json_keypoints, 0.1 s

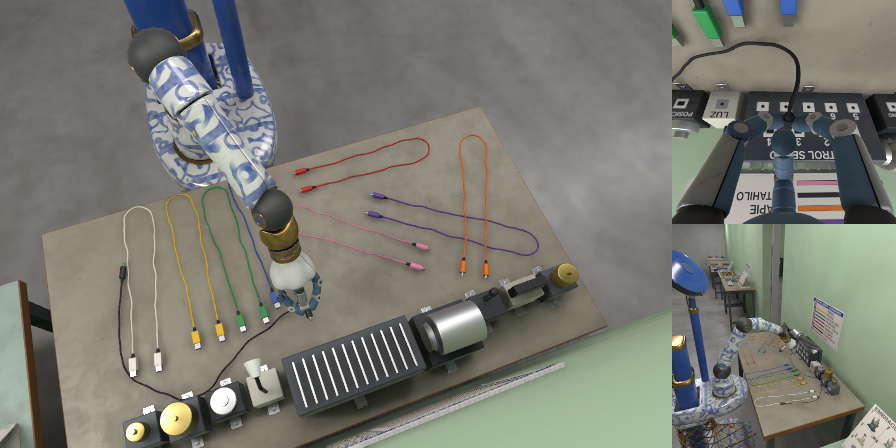R 633 114 112, 56 3 -83, 37 88 28, 14, tips 0 -8 146, 10 13 142, 18 -10 95. Base. Camera 863 78 1086, -37 15 -92, 33 94 2
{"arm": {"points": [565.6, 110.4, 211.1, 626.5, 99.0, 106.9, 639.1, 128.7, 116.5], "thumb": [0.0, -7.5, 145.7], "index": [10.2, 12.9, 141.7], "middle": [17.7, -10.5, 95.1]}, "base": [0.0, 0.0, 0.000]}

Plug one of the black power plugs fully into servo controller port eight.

{"arm": {"points": [568.2, 111.5, 205.1, 632.0, 105.3, 103.1, 639.6, 122.9, 108.8], "thumb": [0.0, 5.4, 137.9], "index": [-2.1, -4.6, 130.9], "middle": [18.0, -10.7, 95.1]}, "base": [-0.1, 0.2, 0.000]}
